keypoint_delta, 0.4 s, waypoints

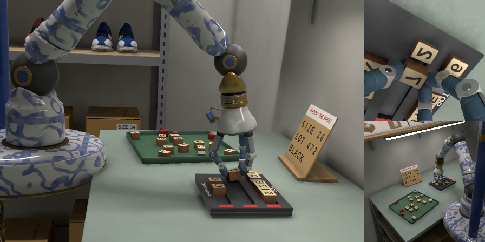R 152 318 991, 16 99 -1, 98 -16 10, 19, tips 0 -35 146, 8 4 146, -7 5 147. Base. Camera 372, 1 21 98, 100 -5 0

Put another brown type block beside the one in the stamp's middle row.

R497509499517497504488501501t500507498i498496498m502495498 B500500500
